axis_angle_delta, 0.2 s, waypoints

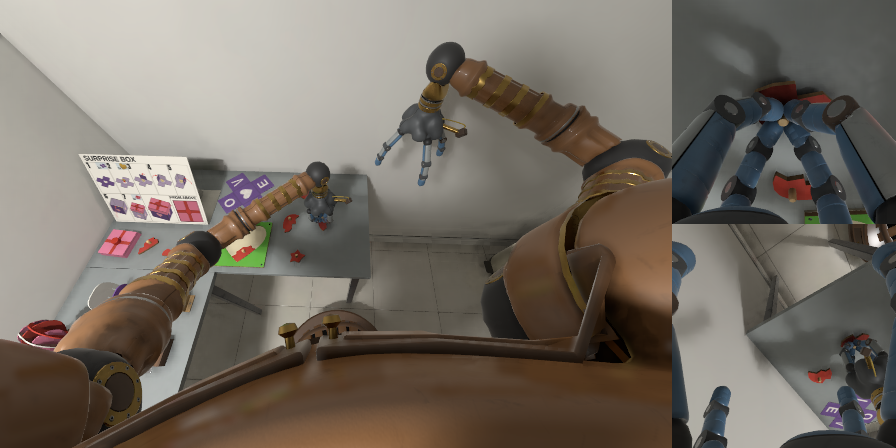R 611 -372 1129, 0 0 -100, 0 100 0, 195, tips 0 -110 179, 109 0 179, 0 109 179, -109 0 179. L 607 -55 832, 0 0 -100, -89 -47 0, 8, tips 0 13 179, 14 0 179, 0 -14 179, -13 0 179. Base. Camera 102 -16 1686, 47 -9 -88, -19 -98 0

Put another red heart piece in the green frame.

right position: 0.0 0.0 0.0; rotation: -0.64 -0.77 -0.03 0.1; thumb: 0.0 0.0 0.0; middle: 0.0 0.0 0.0; ring: 0.0 0.0 0.0
left position: 0.1 0.0 2.5; gripper: 0.0; thumb: 0.0 -0.5 -0.3; index: -0.7 0.0 -0.4; middle: 0.0 0.8 -0.4; ring: 0.8 0.0 -0.4
base: 0.0 0.0 0.0
